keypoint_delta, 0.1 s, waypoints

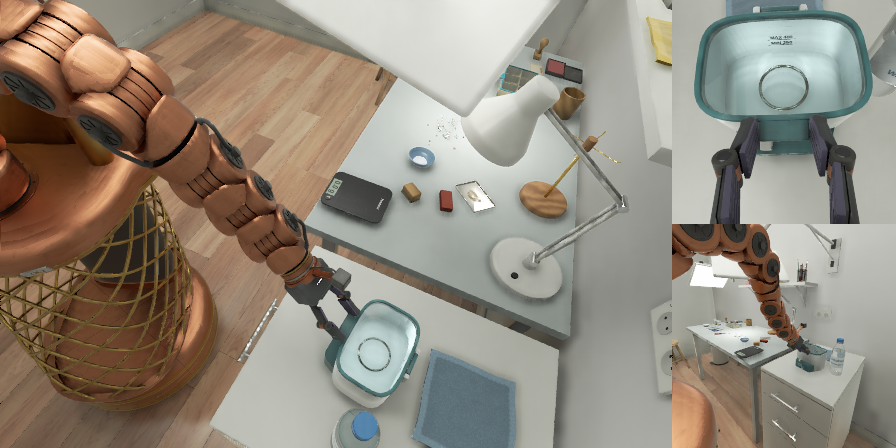R 71 648 259, 61 70 -36, -51 0 -86, 44. Camera 764, 7 80 60, 100 -9 0

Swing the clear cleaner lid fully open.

R500497499497500496501500504
